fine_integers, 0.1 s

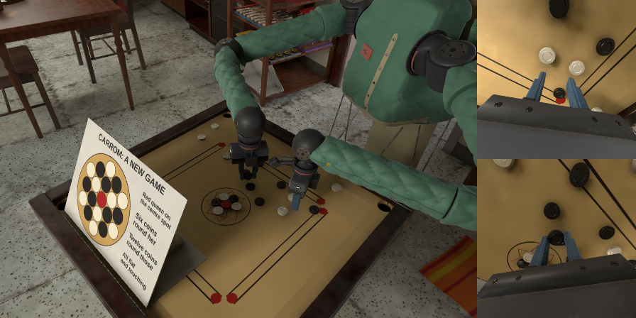R 730 189 40, -1 -1 -100, -97 23 1, 30. L 637 344 42, 1 0 -100, -73 -68 -1, 42. Base. Camera 1083 918 819, -30 -69 -66, -92 38 2
73005,18939,4048,19392,-24563,24,2964,63665,34410,4179,-28717,12542,-198,4163,0,0,0

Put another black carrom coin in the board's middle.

77018,23182,3973,19881,-24288,27,2262,60231,35981,3439,-29285,11331,-66,4164,-6,19,5
